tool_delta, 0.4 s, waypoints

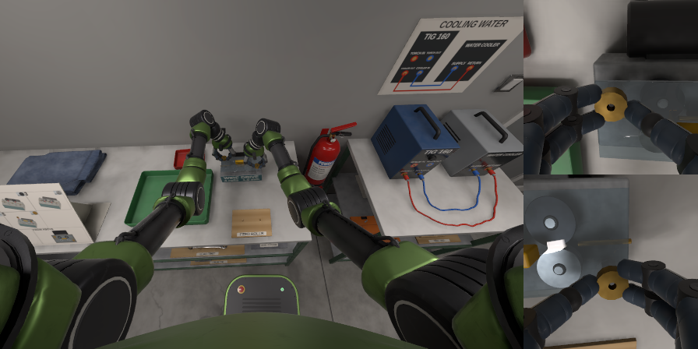R -23 760 544, 10 100 1, 99 -10 11, 15, tips 0 -18 144, 12 14 145, -12 16 146. L -188 760 587, -10 100 1, 99 10 -6, 15, tips 0 19 144, 12 -16 146, -12 -11 145. Base. Head 0 57. Camera 1719, 0 84 54, 100 0 0

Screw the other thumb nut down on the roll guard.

R498500499501495558485t500527486i500479491m500478490 L501500498498505557485t500479491i500519492m500510496 B500500500 E499499
